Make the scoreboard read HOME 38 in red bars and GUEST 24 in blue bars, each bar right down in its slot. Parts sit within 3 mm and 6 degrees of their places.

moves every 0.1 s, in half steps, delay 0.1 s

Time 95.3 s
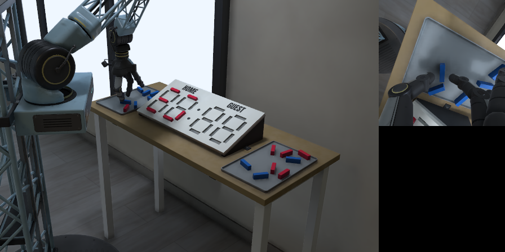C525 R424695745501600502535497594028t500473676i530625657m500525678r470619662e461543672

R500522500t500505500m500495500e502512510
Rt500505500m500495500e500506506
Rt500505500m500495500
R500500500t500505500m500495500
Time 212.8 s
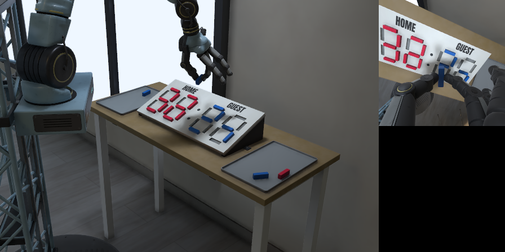C525 R511647669519597515585492447010t500481676i530610667m500514678r470611668e419497640

R566560444508526497500
R562568457510526498500
R558582473510524498500
R554594488508522500500
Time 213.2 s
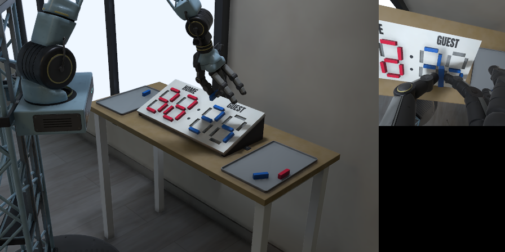C525 R524660660523596517573495432010t500481676i530610667m500514678r470611668e436504641

R545594502506516500500
R533578510504510499500e574546508
R519554513e550532504
R510532510
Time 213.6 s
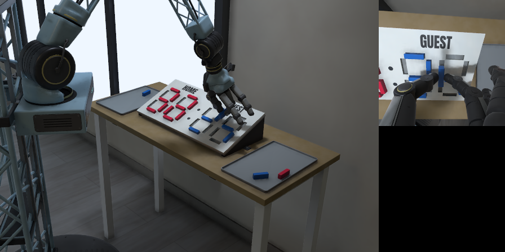C525 R531677660524595518567497426010t500481676i530610667m500514678r470611668e452513643

R504516507
hold
hold
R499498501
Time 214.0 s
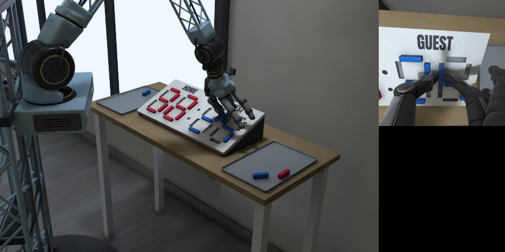C525 R532679661524595518568497426010t500481676i530610667m500514678r470611668e454515643

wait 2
R500500500
hold
R504506501
R507510501
R507512501
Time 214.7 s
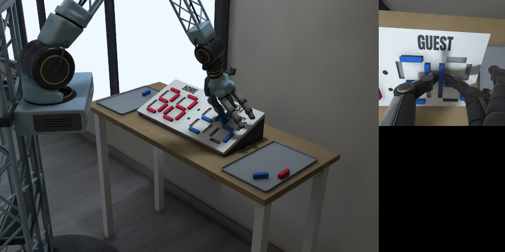C525 R532680662524595518568497426010t500481676i530610667m500514678r470611668e455515643

R506508503
R503504503501500499500
R503502503503500497500
R501502501504500496500
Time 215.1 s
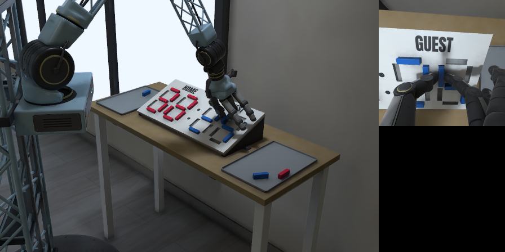C525 R533681662525595519568497426010t500481676i530610667m500514678r470611668e457516642

R500502500506500494500e518494456
R500504500507500493500e524494445
R500504497507500493500e526496436
R500502497506500494500e522498446
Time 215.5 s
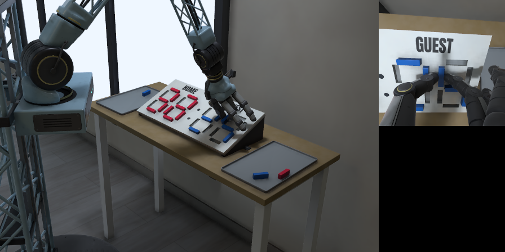C525 R533682662529593522567497426010t500481676i530610667m500514679r470611668e461515631

R500502497
hold
hold
Ri500500501
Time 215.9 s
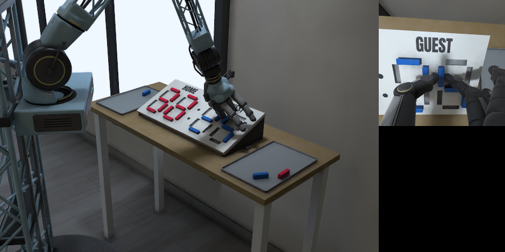C525 R533682662531592524568497426010t500481676i530610667m500514679r470611668e463515628

Rt500501500m500497499
R500500500t500499500i500499500m500501500
Ri500499500
Rt500499500
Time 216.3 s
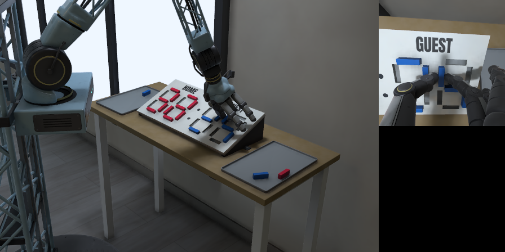C525 R533682662530592524567497426012t500480676i530609668m500516679r470611668e462515628

Rt500498500m500501500
R501498499t500497500m500501500
R503496494t500493500i500502498m500506499r500502499
R503494491t500490500i500508495m500509499r500507495
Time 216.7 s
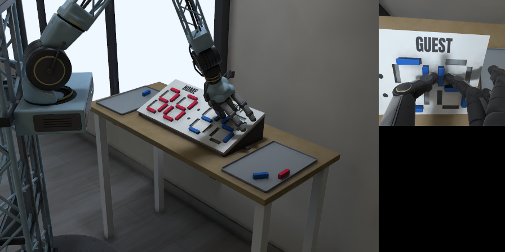C525 R533682662530592524568497426016t500478676i530610667m500517679r470611667e462515628

R501490487t500491500i500511493m500510499r500510492
R501486479t500495500i500510493m500507500r500510492
R507484459499502501500t500499500i500507495r500507494
R515486439499504504500i500504496m500501500r500505496
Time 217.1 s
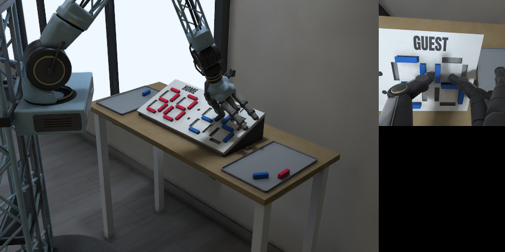C525 R534679657530592524567497426033t500470676i530622659m500527678r470622659e461513626

R522494426499510510500i500503498
R525500418497516514500
R529504411495520517500i500504497
R536506401492524517500i500503497
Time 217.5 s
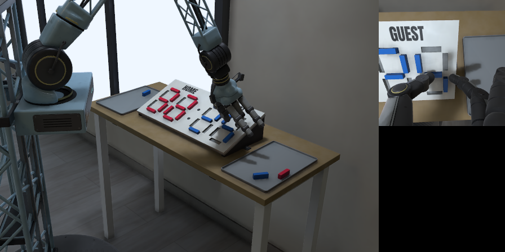C525 R539678641524595520560501420033t500470676i530623658m500527678r470625657e461514630

R537512394490526518500
R539516395490526518500e536548541
R539518395490526518500
R540520396489528517500
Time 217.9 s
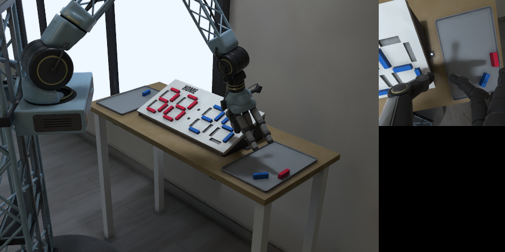C525 R547681619514598510544503410033t500471676i530625656m500527678r470625657e468523637

R540522396487528516500
R540526396486528517500
R536528403487524516500
R532532413489520511500e552568504
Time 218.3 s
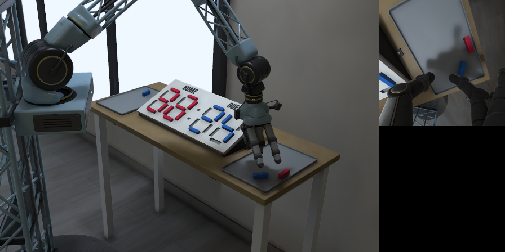C525 R554686598503600500525500403033t500471676i530625656m500527678r470625657e480537640

R525530432492514506500e542554497
R517528455e531538491
R510524473
R504516487
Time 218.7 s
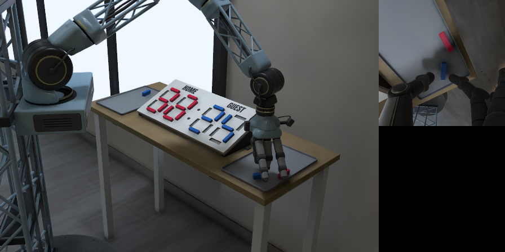C525 R558691588500600497519497402033t500471676i530625656m500527678r470625657e486545639

R501508499500500500500
hold
hold
hold
R499512501t500503500m500497500
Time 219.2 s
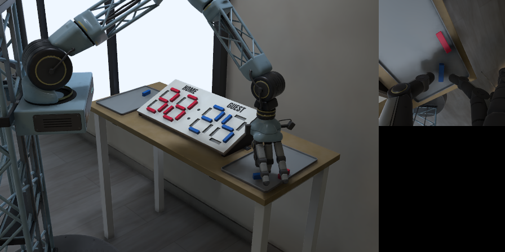C525 R558693587500600497519497402033t500471676i530625656m500527678r470625657e487546638

R497526503t500505500m500495500
R497530503
R499522501t500505500m500495500
Rt500505500m500495500
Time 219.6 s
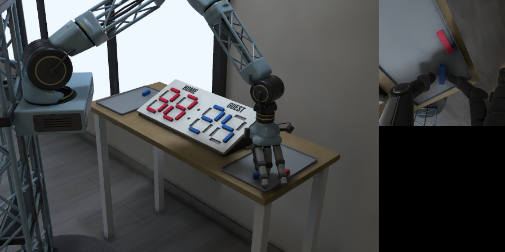C525 R558698588500600497519497402025t500475676i530625656m500523678r470625657e489549637

R500504500t500505500m500495500
R500500500500498500500t500505500m500495500
Rt500505500m500495500
Rt500505500m500495500
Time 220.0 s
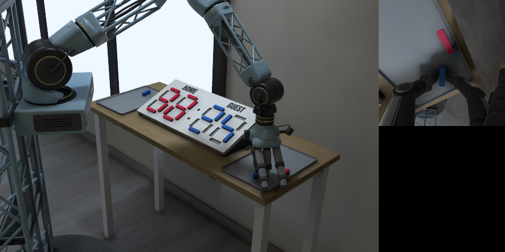C525 R558698587500600497520497402014t500480676i530625656m500517678r470625657e489549637

R500498500t500502500m500499500
R499490504t500502499i500497502m500496498r500499501
R497482509i500493506m500495498r500496503
R493470524t500503499i500493506m500493498r500494505
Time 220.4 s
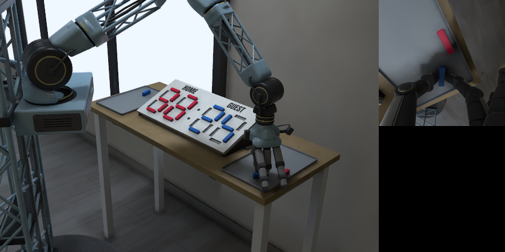C525 R558697588500600497520497402011t500482676i530623658m500516678r470624657e488548638

R489462543501496499500i500494505m500494498
R484456565504486493500t500504499i500493505r500493506
R478456579508478489500i500493505r500493505e449438512
R475458588510472487500r500495503e445434505
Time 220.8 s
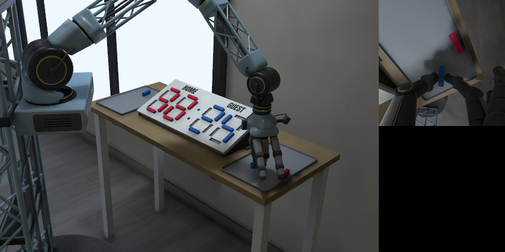C525 R555690598504600499526498403010t500481676i530615664m500515678r470617663e480538641

R474462592510470487500r500499500
R475466594510470487500i500498501r500498501
R475468594510472487500
R475472594508472486500
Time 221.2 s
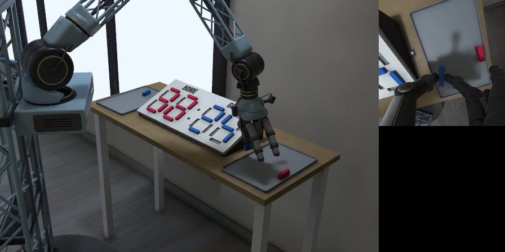C525 R551683614511599506543501410010t500482676i530611667m500515678r470614665e472528640

R475474594508470483500
R477478595508472483500
R480484592507474484500e472470483
R485494581504482490500e482484499
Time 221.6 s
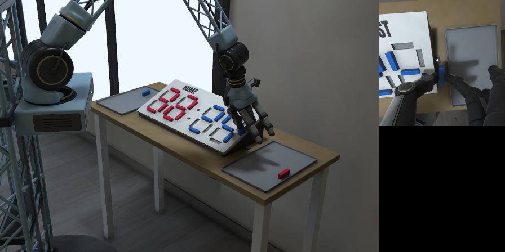C525 R546677636521596515562499422010t500482676i530610667m500515678r470611667e462517635

R491504564503490494500e493496507
R499510535503496497500e503504506
R502512518501498499500e509508503
R503508506
